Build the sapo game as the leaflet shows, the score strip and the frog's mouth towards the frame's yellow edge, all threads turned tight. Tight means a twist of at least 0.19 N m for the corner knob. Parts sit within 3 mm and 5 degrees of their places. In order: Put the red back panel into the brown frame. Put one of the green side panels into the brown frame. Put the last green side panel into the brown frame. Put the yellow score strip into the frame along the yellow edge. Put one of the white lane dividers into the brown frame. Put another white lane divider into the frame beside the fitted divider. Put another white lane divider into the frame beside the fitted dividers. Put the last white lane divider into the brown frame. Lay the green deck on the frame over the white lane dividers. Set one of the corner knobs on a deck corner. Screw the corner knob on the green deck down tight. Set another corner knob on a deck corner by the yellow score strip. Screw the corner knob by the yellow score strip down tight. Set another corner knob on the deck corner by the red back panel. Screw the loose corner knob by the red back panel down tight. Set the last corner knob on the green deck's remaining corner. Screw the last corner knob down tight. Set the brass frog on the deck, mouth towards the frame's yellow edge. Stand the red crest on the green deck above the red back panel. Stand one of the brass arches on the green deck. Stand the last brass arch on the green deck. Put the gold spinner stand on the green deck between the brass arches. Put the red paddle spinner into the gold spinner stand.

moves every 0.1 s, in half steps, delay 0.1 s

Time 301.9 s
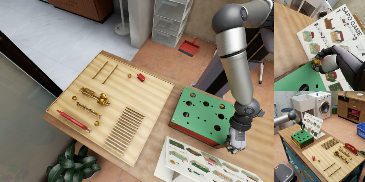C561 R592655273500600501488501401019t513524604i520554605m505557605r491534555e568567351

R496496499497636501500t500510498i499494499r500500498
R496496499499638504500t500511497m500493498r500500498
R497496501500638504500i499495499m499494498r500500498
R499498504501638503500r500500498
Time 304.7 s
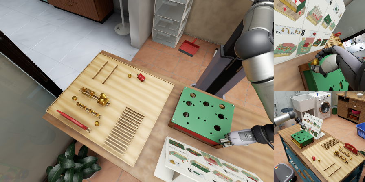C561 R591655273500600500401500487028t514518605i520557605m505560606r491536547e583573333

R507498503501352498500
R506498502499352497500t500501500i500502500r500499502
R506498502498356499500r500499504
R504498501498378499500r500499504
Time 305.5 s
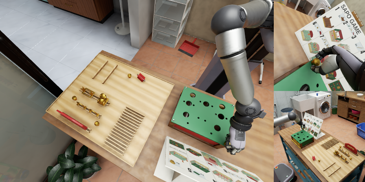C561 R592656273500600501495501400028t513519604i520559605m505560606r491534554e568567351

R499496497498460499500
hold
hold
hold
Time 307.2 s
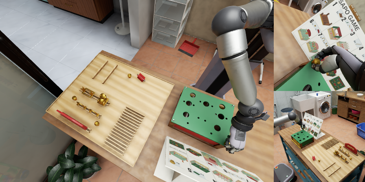C561 R592656273501600502473502404019t513523605i520554606m505555606r491534554e568568349

R497496503499638504500t499511497r500500498
R499496504499638502500r500500498
R500496504501638503500
R500498504501638503500i499496499r500500498e565538437
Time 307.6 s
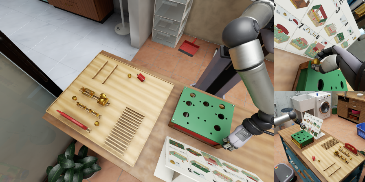C561 R592656273501600500415501447019t513522605i520552605m505554606r491534552e576571339

R502498505501636503500
R502498505501636503500m500494498r500501498
R504496506502636501500
R504496506502636501500
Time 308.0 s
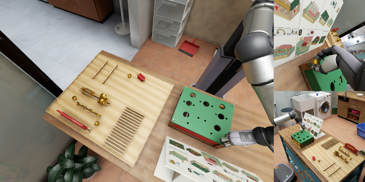C561 R591656273500600500402500518019t512522605i520552605m505554606r491534549e586577330

R505496504502636501500r500501498
R505498504502630501500
R505498504500596500500
hold
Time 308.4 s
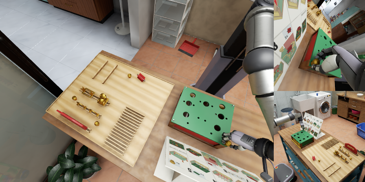C561 R591656273500600500439500579019t512522605i520552605m505554606r491536547e596586324

hold
hold
hold
hold
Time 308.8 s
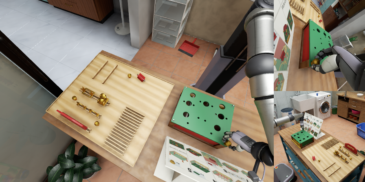C561 R591656273500600500460500592019t513522605i520552605m505554606r491536547e600590323

R504496501500482500500t499509498i499497499m500495498
R504496501500460500500t500503499i500499499m500498499
R504496501500424500500t500499500i500501500m500501500
R504496501497390501500t499498500i500502500m500502500
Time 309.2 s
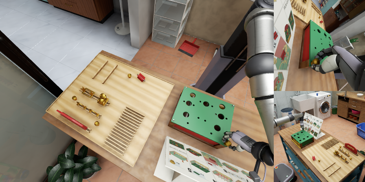C561 R591656273500600500454500589019t513522605i520553605m506554606r491536547e599589323

R502496501498366499500t499497500i500503500m500504500
R499498502500356500500t499496500i500503500m500504500
R501498503500352500500t500497500i500504500m500504500r500499504
R503498503500352500500t500499500m500502499
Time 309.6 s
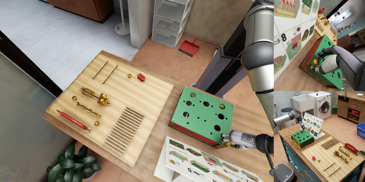C561 R591655273500600500411500545026t513519605i520556605m506558606r491536547e591580327

R506498502500352500500t500501500r500499505
R506498502500352500500r500499505e422466573
R506498502500352500500
R506498502501352498500
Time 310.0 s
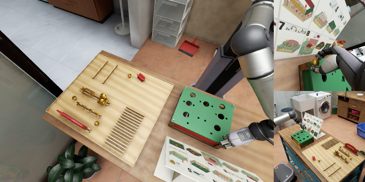C561 R591655273500600500405500468029t513518605i520559605m506560605r492534553e580572336

R506496502499352497500r500500501
R506496502498356499500r500500501
R506496502498378499500
R504498501498402499500
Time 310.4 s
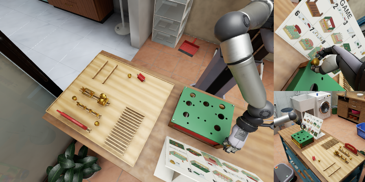C561 R592656273500600501457501410029t513519605i520559605m506560605r492534555e569569348

R502498501498422499500
R502498501498432499500e512470496
R501496498498444499500e520468488
R501496498498462499500
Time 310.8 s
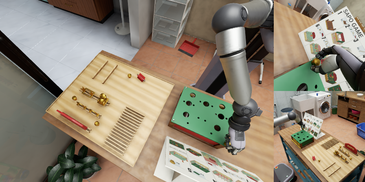C561 R592656273500600501505501400029t513519605i520559605m506560605r492534555e568566351

hold
R501496498497492501500
hold
hold
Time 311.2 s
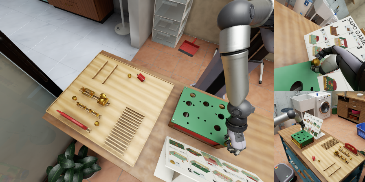C561 R592655273500600500521500402029t513519605i520559605m506560605r492534555e570563349

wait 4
R501500503
hold
hold
hold
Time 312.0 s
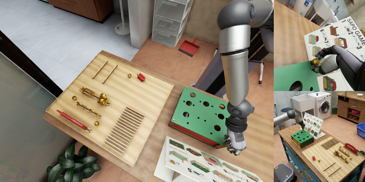C561 R592655273500600500521500402029t513519605i520559605m506560605r492534555e570563349

R504500501500504500500t500504500i500498500m500498500
R504500501500508500500t500506500i500495500m500495500
R504498501500514500500t500506500
R502498501500524500500t500503500i500495500m500495500
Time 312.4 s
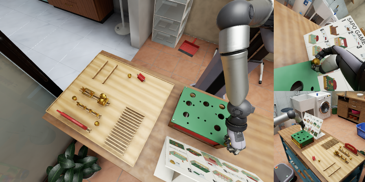C561 R592656273500600500519500402022t513522605i520556605m506557605r492534555e570563350

R502498501502544501500t500500499i499495500m499500500
R500498500500568500500t501505499i499499500m500498499
R500498500499594502500t501510497i499498499m500496498r500500498
R498496499497614501500t502514496i499496498m500493497
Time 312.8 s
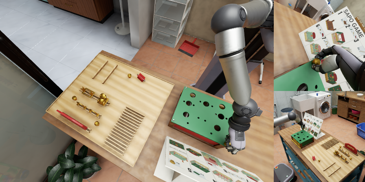C561 R592656273500600501495501400020t512523605i520555606m505557606r492534555e567567351

R498496499497624501500t501512497i499494498r500500497
R498496499497630501500e544518438
R498496499499632502500r500500498
R497496501501632503500t500512497r500500498
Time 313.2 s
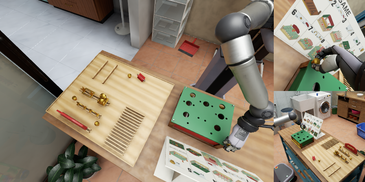C561 R592656273501600500435501424019t513524605i520554605m505556605r492534552e571570346

R499496504501632503500
R499498504501632503500i499496499m500495499r500500498
R500498504501632503500
R500498504501632503500t499513496m500496499r500501498
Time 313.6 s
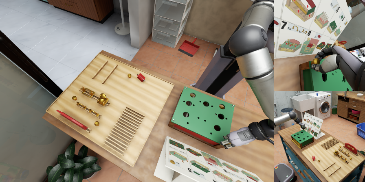C561 R592656273501600500401501484019t513523605i520554605m505555605r492534550e580573335

R500498506502632501500
R502498505502632501500
R502498505502632501500r500501498
R504498506502626501500
